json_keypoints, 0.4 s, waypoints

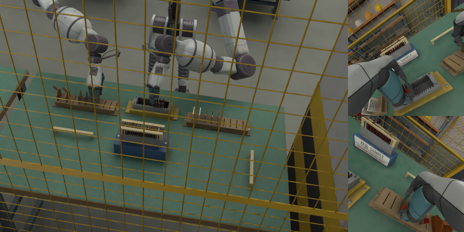R 625 -267 71, 1 0 -100, 100 -1 1, 28, tips 21 23 153, 22 91 154, 9 53 89. L 599 1 103, 0 -2 -100, -100 1 0, 29, tips 22 -23 153, 22 -90 155, 9 -56 79. Base. Camera 2002 209 1420, -70 -5 -71, -14 99 6
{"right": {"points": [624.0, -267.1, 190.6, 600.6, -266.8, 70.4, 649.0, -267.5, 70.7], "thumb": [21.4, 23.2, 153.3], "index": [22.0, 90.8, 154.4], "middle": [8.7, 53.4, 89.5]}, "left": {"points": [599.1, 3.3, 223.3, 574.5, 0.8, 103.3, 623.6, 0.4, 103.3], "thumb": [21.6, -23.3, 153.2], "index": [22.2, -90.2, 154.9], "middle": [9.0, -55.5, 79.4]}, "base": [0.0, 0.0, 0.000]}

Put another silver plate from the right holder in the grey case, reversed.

{"right": {"points": [623.9, -267.1, 190.5, 608.0, -267.0, 70.4, 641.4, -267.4, 70.6], "thumb": [22.3, 30.3, 152.3], "index": [22.7, 84.6, 153.7], "middle": [8.8, 53.8, 83.0]}, "left": {"points": [599.2, 3.2, 199.2, 582.2, 0.6, 79.2, 616.2, 0.3, 79.2], "thumb": [22.2, -30.8, 152.4], "index": [23.1, -83.2, 153.8], "middle": [9.0, -55.6, 79.5]}, "base": [0.0, -0.1, 0.000]}
